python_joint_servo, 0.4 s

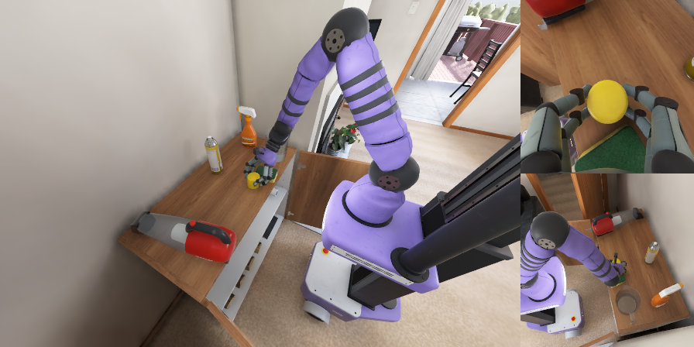R joints 10 34 -6 126 74 45 -60, 490 51 843, 22 60 -77, 94 -35 0, 39, tips 19 -27 146, 18 28 146, -18 30 146, -18 -30 146. Torso joints 496. Camera 228 489 1392, 33 -63 -71, -88 -47 0
arm.servo_j([0.170, 0.591, -0.109, 2.196, 1.292, 0.792, -1.051])
arm.gripper.move(0.039)
arm.move_thumb(0.019, -0.027, 0.146)
arm.move_index(0.018, 0.028, 0.146)
arm.move_middle(-0.018, 0.030, 0.146)
arm.move_ring(-0.018, -0.030, 0.146)
torso.move(0.496)

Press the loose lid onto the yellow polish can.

arm.servo_j([0.106, 0.455, -0.114, 2.204, 1.303, 0.741, -0.823])
arm.gripper.move(0.025)
arm.move_thumb(0.018, -0.016, 0.143)
arm.move_index(0.018, 0.010, 0.140)
arm.move_middle(-0.018, 0.011, 0.140)
arm.move_ring(-0.018, -0.011, 0.140)
